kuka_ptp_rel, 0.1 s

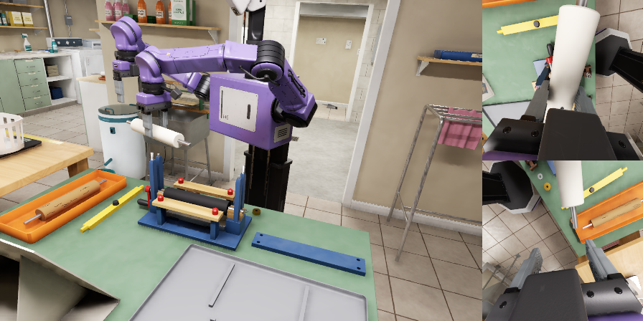R joints 126 47 82 98 -15 -132 8, 465 -196 352, 0 0 -100, 100 6 0, 75. L joints 129 7 65 80 -18 -98 4, 487 -24 278, 0 0 -100, -100 -5 0, 44. Torso joints 724. Base. Camera 992 763 586, -70 -59 -40, -66 75 6

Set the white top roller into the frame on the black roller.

R: PTP_REL {A1 0.01, A2 -0.12, A3 -0.01, A4 -0.05, A5 0.01, A6 0.01, A7 0.05}
L: PTP_REL {A1 0.00, A2 0.12, A3 -0.01, A4 0.09, A5 -0.04, A6 0.04, A7 -0.04}
L: GRIP(35.0)
SET_base({forward 0.0, left 0.0, turn_left 0.41})
